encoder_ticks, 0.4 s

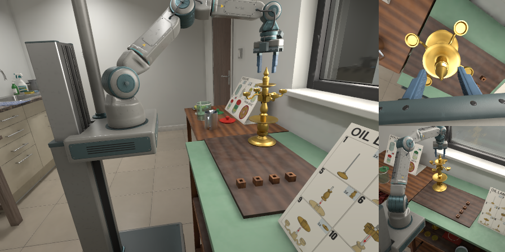R joints -30 45 -45 65 31 81 134, 672 73 357, 0 0 -100, 58 -82 0, 55. Torso joints 605. Base. Camera 224 -772 422, 10 94 -32, 99 -13 -6
1710,2561,1538,2792,2395,2964,3572,55,605,0,0,2048

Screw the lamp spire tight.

1654,2440,1530,2947,2329,2918,3450,55,605,0,0,2048
